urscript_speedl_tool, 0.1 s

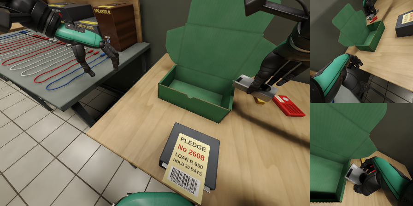R 290 190 234, 0 100 -1, 74 1 67, 52, tips 16 13 124, 21 80 125, 4 80 125, -12 80 122, -27 77 109. L -174 193 314, 7 100 6, -93 9 -37, 62, tips 15 -8 125, 21 -85 125, 4 -85 125, -12 -86 121, -27 -88 110. Base. Head 0 30. Camera 334, 0 76 65, 100 0 0

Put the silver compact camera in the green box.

speedl(in_tool([0.233, -0.051, 0.003, 0.03, 0.01, -0.53]), a=5) # right
rq_move(156) # right
set_thumb([0.000, 0.000, 0.000]) # right
set_index([0.000, 0.000, 0.000]) # right
set_middle([0.000, 0.000, 0.000]) # right
set_ring([0.000, 0.000, 0.000]) # right
set_little([0.000, 0.000, 0.000]) # right
speedl(in_tool([0.000, 0.000, 0.000, 0.00, 0.00, 0.00]), a=5) # left
rq_move(90) # left
set_thumb([0.000, 0.000, 0.000]) # left
set_index([0.000, 0.000, 0.000]) # left
set_middle([0.000, 0.000, 0.000]) # left
set_ring([0.000, 0.000, 0.000]) # left
set_little([0.000, 0.000, 0.000]) # left
set_base([0.000, 0.000, 0.00])
set_head([0.00, 0.00])
